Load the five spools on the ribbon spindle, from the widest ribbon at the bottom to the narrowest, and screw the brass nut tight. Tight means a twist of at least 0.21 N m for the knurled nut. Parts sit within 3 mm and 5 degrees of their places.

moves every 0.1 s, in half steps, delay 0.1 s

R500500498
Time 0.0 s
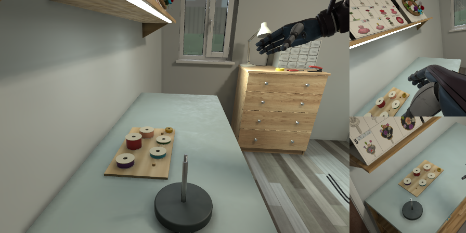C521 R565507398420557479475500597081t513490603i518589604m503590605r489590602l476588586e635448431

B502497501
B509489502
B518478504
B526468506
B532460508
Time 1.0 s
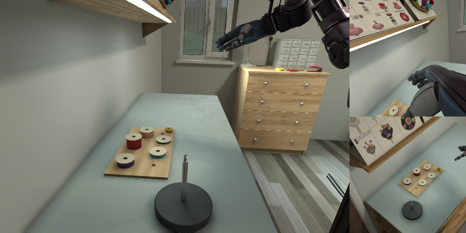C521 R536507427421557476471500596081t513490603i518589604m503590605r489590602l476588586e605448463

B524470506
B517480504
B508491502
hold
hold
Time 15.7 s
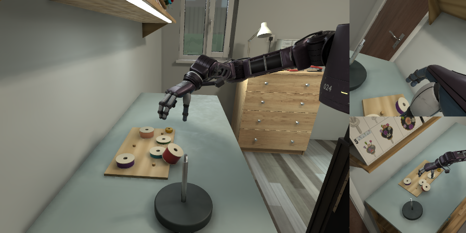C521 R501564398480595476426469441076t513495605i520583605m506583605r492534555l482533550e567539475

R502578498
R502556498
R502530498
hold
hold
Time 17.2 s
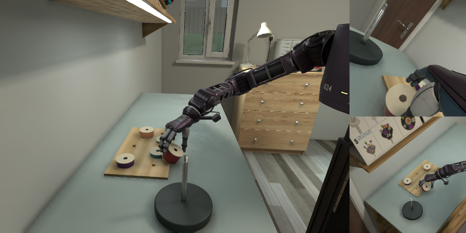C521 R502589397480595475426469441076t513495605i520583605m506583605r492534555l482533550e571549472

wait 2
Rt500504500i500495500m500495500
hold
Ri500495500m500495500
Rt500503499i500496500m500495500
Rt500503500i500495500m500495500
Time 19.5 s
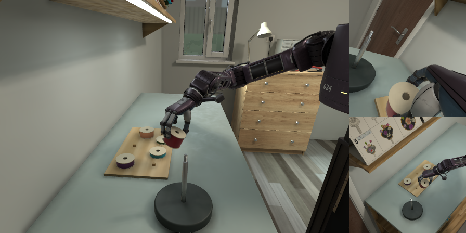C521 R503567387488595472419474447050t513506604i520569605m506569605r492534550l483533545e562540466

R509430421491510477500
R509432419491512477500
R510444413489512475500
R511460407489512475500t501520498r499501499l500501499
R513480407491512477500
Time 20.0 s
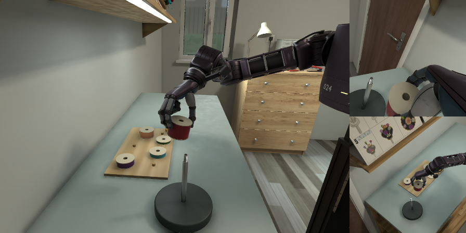C521 R505551366506593464410489457050t513506604i520569605m506569605r492534548l483533544e553533448

R512498413492512479500e484480430
R510506433494508485500e490484449
R507508457495506491500r500501500l500501500
R504504478
hold
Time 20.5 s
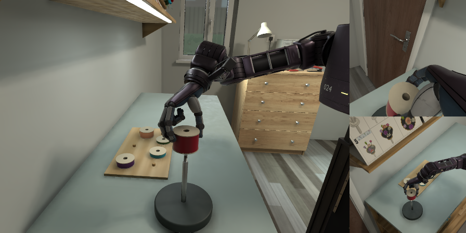C521 R507551349516589458407500464050t513506604i520569605m506569605r491535547l482534543e550531435

R502498498
R502498498500500500500
Rt502520498m499490498r500501499
hold
R504500498
R506506497
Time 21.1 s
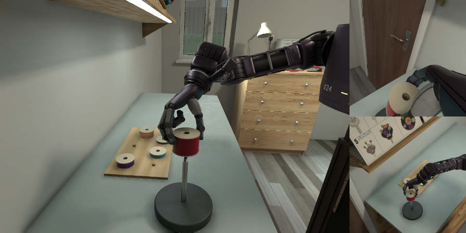C521 R507551349516589458406500465050t513506605i520569605m505569605r492536547l482535543e550531435

R506512497
R504516496
R504520498
R502524498
R502526498
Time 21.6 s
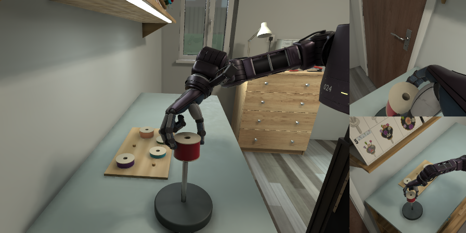C521 R508555349516589458406500465050t513506605i520569605m505569605r492536547l482535543e551533435

R502526498
R502530498
R502538500t500520498
R504554498
R504566498
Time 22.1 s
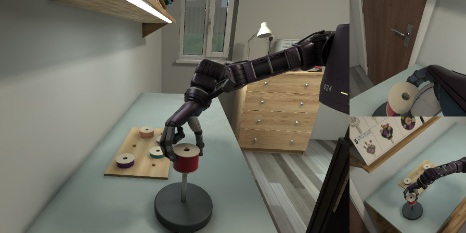C521 R507563349516589458406500465050t513506605i520569605m505569605r492536547l482535543e553538435

R504574498
R504578498
R504570498
R502554498
R502538498
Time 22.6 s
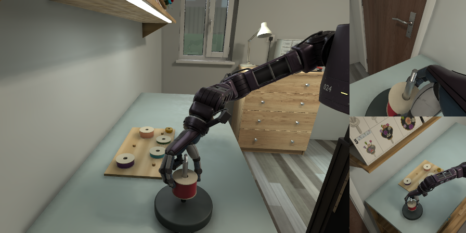C521 R508581348516589458407500465050t512507604i520569605m505570605r492536547l482535543e556545434

R502526498
R504516500
hold
hold
R502500498
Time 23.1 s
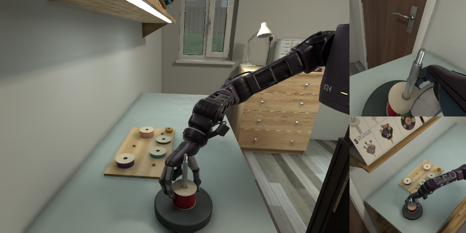C521 R508586348516589457406499465050t512507604i520569605m505570605r492536547l482535543e557547434

hold
hold
R502500498500502500500t500515499i500492500m501492499
R504500498500506500500t500505500i500497500m500497500
R504500498500508500500t500499500i500501500m500501500
R504498498500508500500t500497500i499503500m499503500
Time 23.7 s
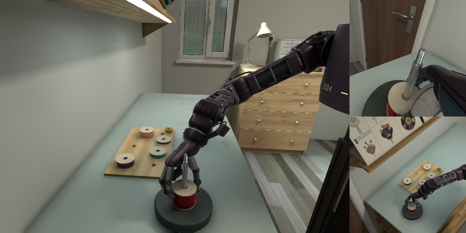C521 R508586348515589457406500467052t512506604i520570605m505571605r492536547l482535543e558547434

R502490498500506500500t500495500i499505500m500504500
R502478498500508500500t501488500i499512500m500514500r500500503l500499501e502502500
R502454500500512500500t500491500i500512500m500512500r500499503l500498504
R504434500500518500500i501507500m500507500r500498506l500499503
R504408498500526500500r500499504e480460500
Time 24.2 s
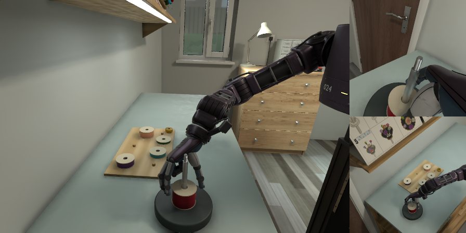C521 R508580349511589456403500475077t512495605i519584605m505584605r492535550l482533545e557546434

R504396498500530500500r500500503l500500501e470432501
R502390502500534500500r500500502l500500501e462406502
R498402516500534500500l500500501e465398508
R487440547500534500500r500500502l500500501e476412532
R475482578498534502500l501500501e489432559
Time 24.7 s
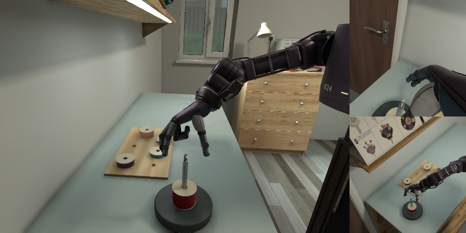C521 R507556351498589454400499502077t512495605i520584605m505584605r492534554l481533547e549526437

R469512597498532502500r500500501l501500501e498448570
R466522601498532502500l500500501e504464567
R466526601498532500500l500500501e509472563
R467526599498530500500l500500501e513488560
R466526601498530502500e516500556
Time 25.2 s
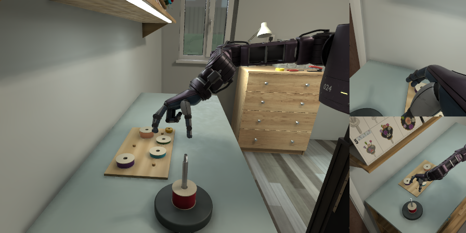C521 R498559375484588454405499530077t512495605i520584605m505584605r492534555l482533549e551517453

R466526601498532502500e518510552
R469526599498532502500l500500501e519516546
R466528601498532502500
R466528601498532502500
R467526599498532502500
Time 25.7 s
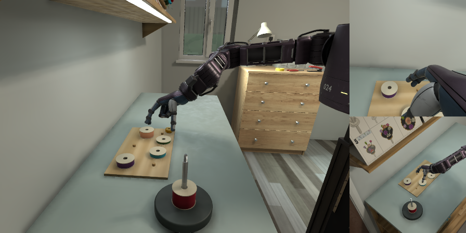C521 R489566401471586458417499555077t512495605i520584605m505584605r492534555l482533550e556521466

R467526599498532502500
R467526599498530502500
R467526599498530502500
R467528597498530502500
R470540587498532502500
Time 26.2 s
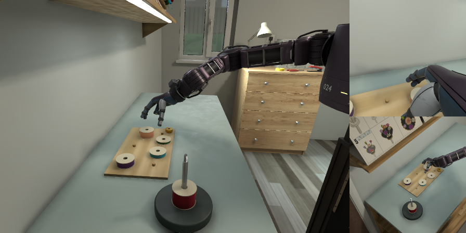C521 R479573427460585465434500575077t512495605i520584605m505584605r492534555l482533550e560524472

R476548570500530502500
R487546541500524502500
R496536518500518502500
R500520502500510502500
R502506498
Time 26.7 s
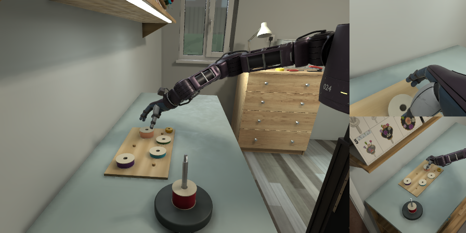C521 R474584440453584473451500587077t512495605i520584605m505584605r492534555l482533550e560530470

hold
hold
hold
R502510498
R502524498
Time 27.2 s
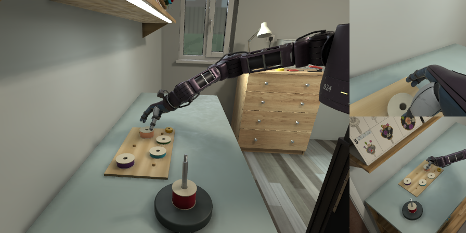C521 R475585440452584474452500588077t512495605i520584605m505584605r492534555l482533550e560530469

R502530498
R500528498
R502526498
R502522496
R502510498
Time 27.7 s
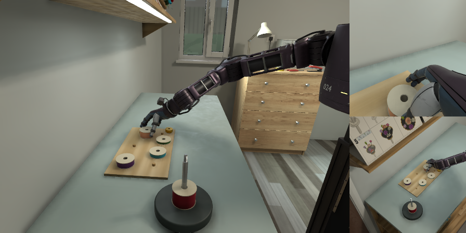C521 R475592440452584474452500588077t512495605i520584605m505584605r492534555l482533550e560534467

hold
hold
Rt500505500i500495500m501495500
hold
Rm500495500
Rt500503500i500496500m500495500
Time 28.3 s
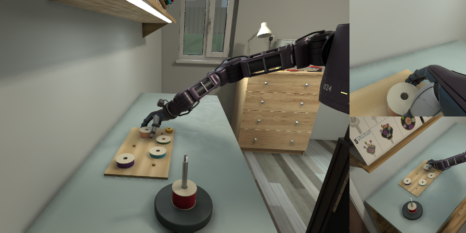C521 R475592440452584474452500588067t512499605i520579606m505579605r492534555l482533550e560534467

Rt500504500i500496500m500495500
Rt500504500i500496500m500495500
Rt500504500i500496500m500495500
Rt500504500i500496500m500495500
Rt500504500i500496500m500495500
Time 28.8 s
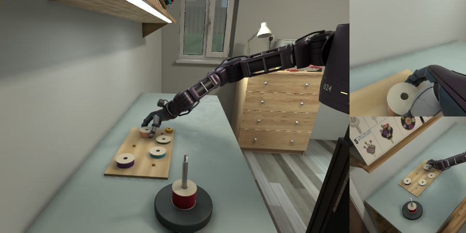C521 R475592440452584474452500588055t512505605i520572606m505571605r492534555l482533550e560534467

Rt500501500i500496500m500499500
Rt500499500i500496500
Rt500504500i500499500m500498500
Rt501513500i499497500m500494499r500500498l501500498
Rt501520498i499494499m500491498
R502496498t501519498i499492499m500491498r500500497
R502476498t501519498i499490499m500489498l500500498
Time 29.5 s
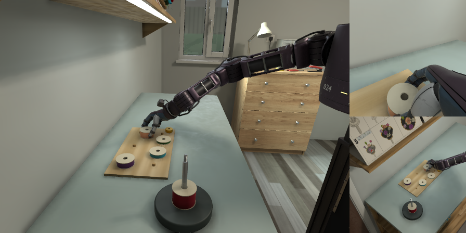C521 R475592440452584474452500588051t513507605i520571605m505570605r492534553l482533548e560534467

R503452494r500500498
R508430483500496500500r500500498l500500498
R514424465500488500500r500500498l500500498
R520432448500476500500
R524448432500466500500t500519498r500500498l500501498
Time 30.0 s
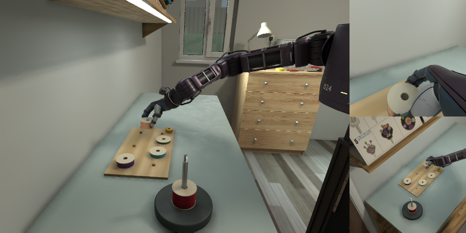C521 R477577434454584470445500583051t513507605i520570605m505570605r492534550l482533545e560527471

R527460423500462500500
R530464417500462500500
R532466413500460500500r500501498l500501499
R532466413500460500500e491478493
R530468415500462500500e489476489
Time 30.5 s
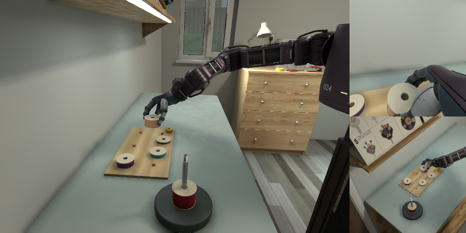C521 R484569413467584457420500561051t513507605i520570605m505570605r492535548l482535543e559522471

R530468417500462500500
R530466415500460500500r499501499l500500499
R530466415500460500500
R530466415500462500500
R530466413500462500500
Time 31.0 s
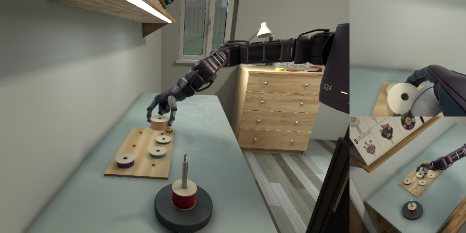C521 R492561392483584449405500531051t513507605i520570605m505570605r491536547l481535542e555517466

R530466415500462500500
R530466415500460500500
R530468415498460500500
R530472413498462500500
R532480413500462500500
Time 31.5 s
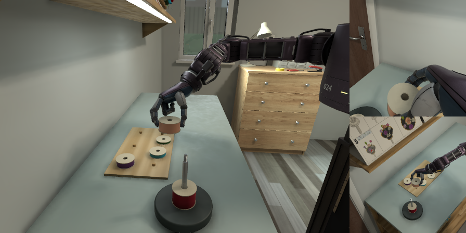C521 R499553371501584445400500497051t513507605i520570605m505570605r491536547l481535542e551513457

R532488413500462500500
R530500415500464500500
R527508423500466500500
R521510438500474500500
R515508457500482500500
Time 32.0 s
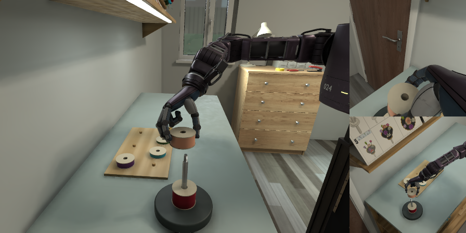C521 R506553351518584449405500468051t513507605i520570605m505570605r491536547l481535542e548512443

R510504479
hold
hold
hold
hold
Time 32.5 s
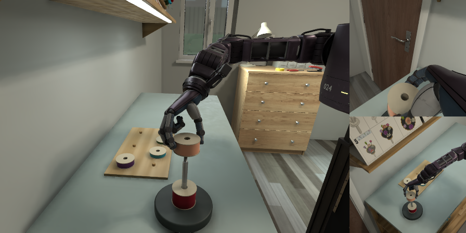C521 R507554349519584449406500465051t513507605i520570605m505570605r491536547l481535542e548513441

hold
hold
R502500498
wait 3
R504504498
R504510498
R502518498t499519498i500491500
R502524498
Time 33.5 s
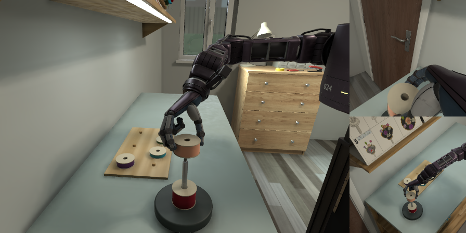C521 R507555349519584449406500465051t512507605i520570605m505570605r491536547l481535542e548514441

R502528498
R502528498
R502530498
R502534498
R502548498t502519498
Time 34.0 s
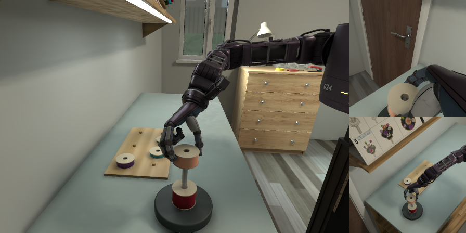C521 R507563349519584449406500465051t511507604i521570606m506570605r491536547l481535542e548519441

R502562498
R502564498
R502554498
R502538498
R502524498
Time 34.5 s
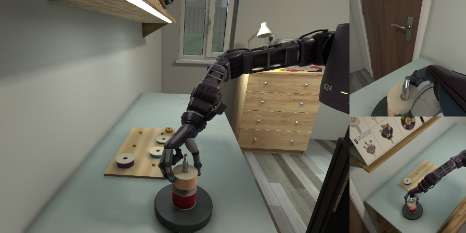C521 R507577349520584449406500465051t512507605i521570606m506570605r491536547l481535542e550527439

hold
hold
R502502498
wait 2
R502502498500502500500t501510500i499496500m499495500
R502502498500504500500t499500500i500499500m500499500
